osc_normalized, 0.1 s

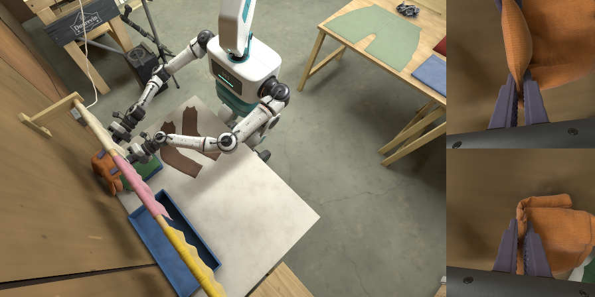R 803 -146 201, 97 19 -15, -16 -1 -99, 8. L 800 -36 202, 98 -14 -16, -16 0 -99, 9. Base. Camera 640 562 1152, -26 -33 -91, -74 68 -4

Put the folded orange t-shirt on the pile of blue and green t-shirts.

[0.032, 0.004, -0.023, 0.000, 0.000, 0.000, 0.94, 0.035, 0.001, -0.024, 0.009, -0.004, -0.007, 0.91, 0.000, 0.000, 0.000]
